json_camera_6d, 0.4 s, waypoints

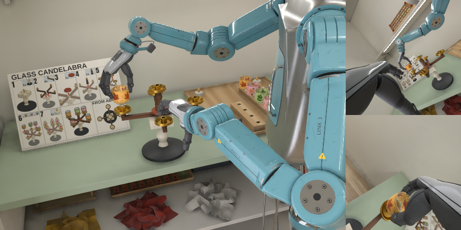R -177 -77 1361, 10 89 45, -90 27 -34, 50, tips 15 13 124, 24 78 125, 7 78 125. L 6 36 1087, -24 55 80, 49 78 -39, 96, tips 15 12 123, 21 -106 124, 4 -106 125. Base. Camera 763, -8 -90 -44
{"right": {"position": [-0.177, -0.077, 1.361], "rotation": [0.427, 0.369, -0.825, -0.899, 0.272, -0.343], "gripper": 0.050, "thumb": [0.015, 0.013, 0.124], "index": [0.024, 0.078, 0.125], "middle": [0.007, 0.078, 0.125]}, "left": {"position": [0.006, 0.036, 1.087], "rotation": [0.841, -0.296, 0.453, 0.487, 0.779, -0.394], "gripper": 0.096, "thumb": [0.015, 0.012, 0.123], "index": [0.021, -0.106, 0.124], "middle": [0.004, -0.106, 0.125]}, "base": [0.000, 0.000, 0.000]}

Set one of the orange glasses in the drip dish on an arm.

{"right": {"position": [-0.176, -0.068, 1.365], "rotation": [0.428, 0.369, -0.825, -0.899, 0.273, -0.344], "gripper": 0.036, "thumb": [0.016, 0.024, 0.123], "index": [0.023, 0.072, 0.124], "middle": [0.007, 0.073, 0.124]}, "left": {"position": [0.006, 0.036, 1.087], "rotation": [0.841, -0.296, 0.453, 0.487, 0.780, -0.394], "gripper": 0.096, "thumb": [0.015, 0.012, 0.123], "index": [0.021, -0.106, 0.124], "middle": [0.004, -0.106, 0.125]}, "base": [0.000, 0.000, 0.000]}
